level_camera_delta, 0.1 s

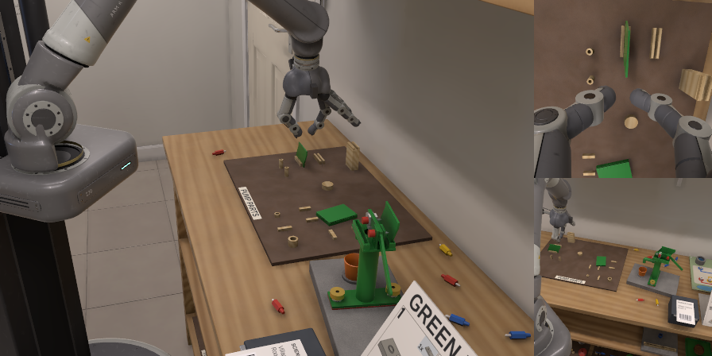R 96 538 1325, 2 98 19, 96 -7 26, 15, tips 0 -20 176, 30 124 157, 0 18 178, -30 125 157. Camera 675, 0 46 89, 100 0 0

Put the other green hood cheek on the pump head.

R495513540501500499501t500500500i500500500m500500500r500500500
